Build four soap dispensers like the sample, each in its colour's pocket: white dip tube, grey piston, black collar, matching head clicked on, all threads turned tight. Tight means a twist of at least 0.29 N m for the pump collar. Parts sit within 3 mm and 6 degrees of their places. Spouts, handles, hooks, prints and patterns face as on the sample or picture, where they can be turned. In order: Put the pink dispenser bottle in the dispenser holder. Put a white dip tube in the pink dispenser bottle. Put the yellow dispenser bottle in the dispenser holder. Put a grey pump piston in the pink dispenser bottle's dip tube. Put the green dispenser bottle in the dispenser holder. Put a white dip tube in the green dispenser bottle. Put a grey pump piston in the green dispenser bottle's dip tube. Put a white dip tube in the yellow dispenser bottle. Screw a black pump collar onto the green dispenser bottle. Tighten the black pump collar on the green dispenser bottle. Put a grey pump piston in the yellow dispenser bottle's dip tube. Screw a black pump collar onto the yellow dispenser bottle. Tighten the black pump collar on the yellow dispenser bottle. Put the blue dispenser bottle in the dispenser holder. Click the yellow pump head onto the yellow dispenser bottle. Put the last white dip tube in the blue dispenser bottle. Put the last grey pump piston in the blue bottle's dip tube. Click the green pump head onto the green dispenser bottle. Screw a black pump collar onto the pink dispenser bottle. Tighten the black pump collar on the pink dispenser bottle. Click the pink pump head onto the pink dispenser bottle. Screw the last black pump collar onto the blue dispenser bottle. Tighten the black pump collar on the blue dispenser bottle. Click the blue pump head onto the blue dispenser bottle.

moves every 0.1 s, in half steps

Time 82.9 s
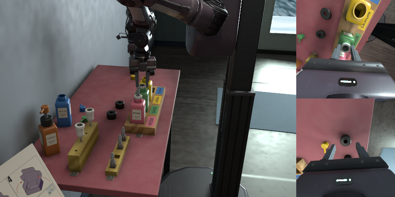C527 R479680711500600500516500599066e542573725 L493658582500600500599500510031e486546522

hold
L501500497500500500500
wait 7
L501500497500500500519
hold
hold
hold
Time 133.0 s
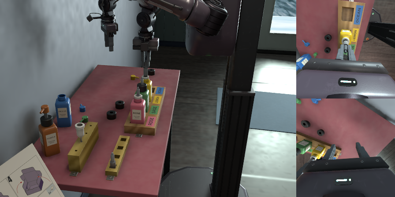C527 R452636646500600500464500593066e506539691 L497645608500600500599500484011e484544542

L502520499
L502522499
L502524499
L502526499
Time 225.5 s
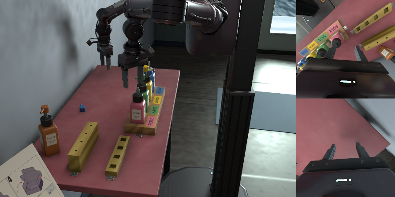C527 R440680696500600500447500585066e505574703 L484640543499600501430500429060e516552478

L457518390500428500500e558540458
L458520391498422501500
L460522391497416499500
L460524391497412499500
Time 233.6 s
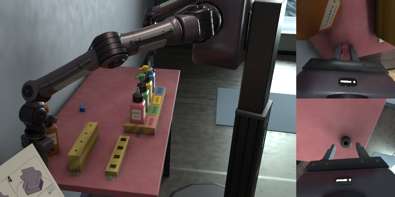C527 R503680707500600500488500599066e566574686 L406694485500600500586500449025e472584487

L504476500
L504452500
L504422500
L504398500
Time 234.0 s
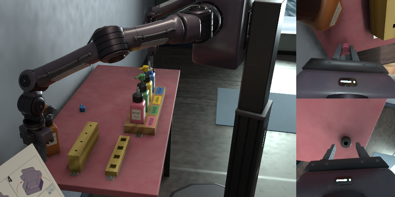C527 R503680707500600500488500599066e566574686 L406684485500600500586500449025e474578482

L503384501
L504380500
L505376502
L508380507
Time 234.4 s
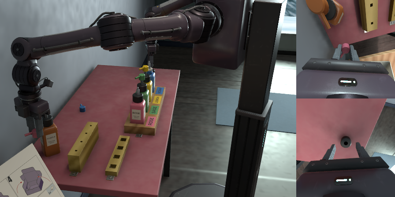C527 R503680707500600500488500599066e566574686 L406658485500600500586500449025e478568475

L521396532500498500500
L539412559e514466487
L554434578500498500500e514456491
L565454591499496498500e514458496
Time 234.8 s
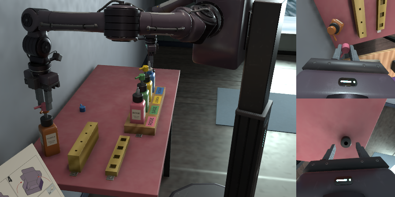C527 R503680707500600500488500599066e566574686 L415638499499600500587501450025e482560470

L573470594e510470498
L579478593502496499500e506478499
L582484592502494499500e504482503
L586490590502494499500e496486511
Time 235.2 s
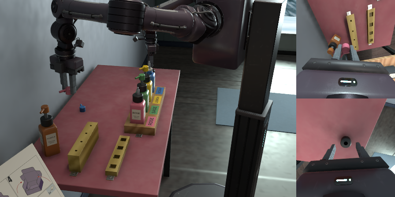C527 R503680707500600500488500599066e566574685 L432634519499600499588500453025e485555469

L589492587501496497500e493488512
L593494585502496499500e491484518
L597498581502494499500
L598500578502494499500
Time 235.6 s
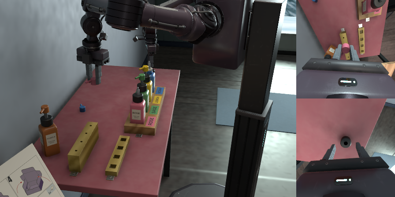C527 R503680707500600500488500599066e566574685 L452633537499600500590501457025e484552471

L600502573501496497500
L603504569501496497500
L607510565501496497500e475476551
L608514562501496497500e473474561
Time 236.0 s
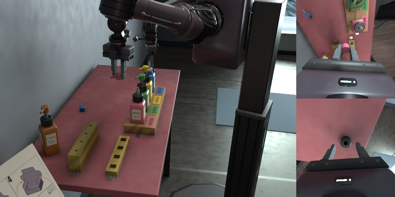C527 R503680707500600500488500599066e566574685 L474634552499600499591501460025e480548479

L600518553e474480563
L588522543502498499500e476488562
L565524530e479494550
L539524517
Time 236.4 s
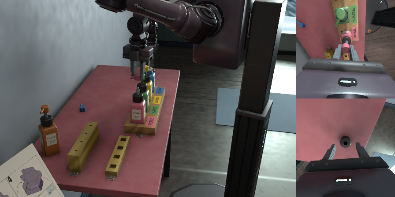C527 R504680707500600500488500599066e566574686 L489638559499600499592501461025e475544492

L519520509
L510514502
L504506498
hold
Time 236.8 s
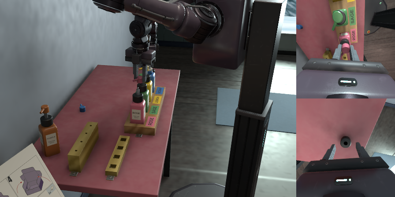C527 R503680707500600500488500599066e566574685 L491642561500600500592500461025e473545495

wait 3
L501500497
L498500496
hold
hold
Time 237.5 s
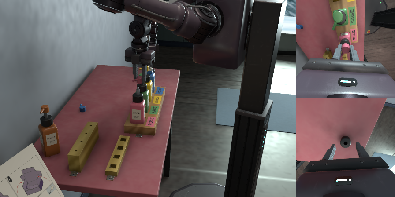C527 R503680707500600500488500599066e566574685 L491642561500600500592500461025e474545494

hold
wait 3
L498502490
L494506483501498497500
L493506481
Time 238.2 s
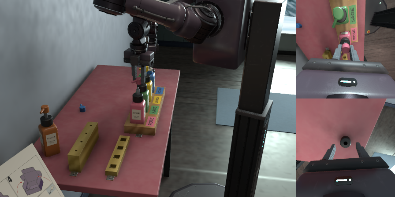C527 R503681707500600500488500599066e566574685 L490642559500600500592500461025e474547492

L494506483500500500500
L497506488
L500508496
L502512499
